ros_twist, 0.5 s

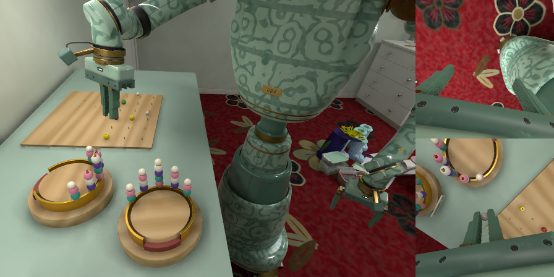R 485 -289 985, 16 0 -99, 0 -100 0, 13. L 88 354 655, -1 1 -100, 0 -100 -1, 110. Base. Camera 803 160 1282, -72 -39 -57, -53 85 8

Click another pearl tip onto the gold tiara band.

right_twist: {linear: {x: 0.192, y: 0.110, z: -0.011}, angular: {x: 0.00, y: 0.01, z: 0.22}}
right_gripper: {position: 0.000}
left_twist: {linear: {x: 0.000, y: 0.000, z: 0.000}, angular: {x: 0.00, y: 0.00, z: 0.00}}
left_gripper: {position: 0.110}
cmd_vel: {linear: {x: 0.000, y: 0.000}, angular: {z: 0.000}}
